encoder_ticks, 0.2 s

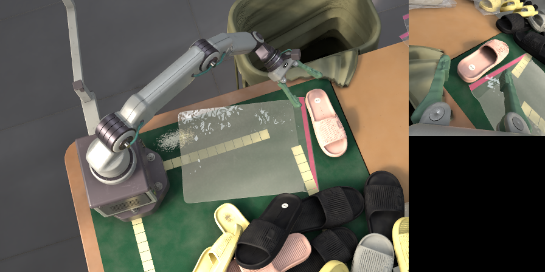R joints -28 86 52 -77 62 -48, 586 96 835, 54 -68 -48, -78 -62 0, 100. Camera 238 -530 2376, 1 35 -94, 96 -28 -10
1734,3030,2643,1170,2751,1506,100

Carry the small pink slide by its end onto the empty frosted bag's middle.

1745,3046,2615,1182,2745,1492,100
